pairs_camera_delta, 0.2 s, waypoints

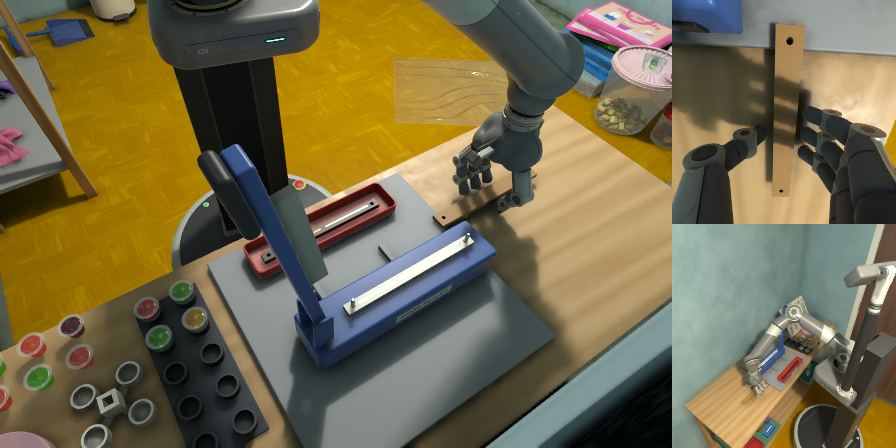R 294 -63 867, -1 59 80, -53 -68 50, 45, tips 0 -35 175, 30 33 178, 0 33 178, -30 32 178. Base. Camera 686, 0 -60 -80

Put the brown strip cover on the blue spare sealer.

position x=+0 y=+0 z=+0 grip=-16 thumb thumb_x=+0 thumb_y=+9 thumb_z=+0 index index_x=+0 index_y=-10 index_z=+0 middle middle_x=+0 middle_y=-10 middle_z=+0 ring ring_x=+0 ring_y=-9 ring_z=+0 | base forward=+0 left=+0 turn_left=+0.0
